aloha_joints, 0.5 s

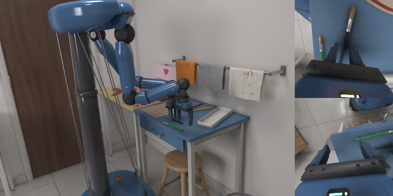R joints 40 -6 115 0 -109 -40, 317 -417 882, 0 0 -100, 0 100 0, 94. L joints -52 29 57 0 -86 -34, 402 -197 819, 0 0 -100, 100 8 0, 38. Torso joints 737. Base. Camera -519 -1444 1431, 48 83 -29, 85 -52 -7
[-0.908, 0.506, 0.995, 0.002, -1.497, -0.586, 0.40, 0.704, -0.107, 2.012, 0.000, -1.905, -0.704, 1.00, 0.737, 0.000, 0.000, 0.000]

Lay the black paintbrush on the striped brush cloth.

[-0.908, 0.514, 0.963, 0.002, -1.476, -0.615, 0.37, 0.704, -0.107, 2.012, 0.000, -1.905, -0.704, 1.00, 0.737, 0.000, 0.000, 0.000]
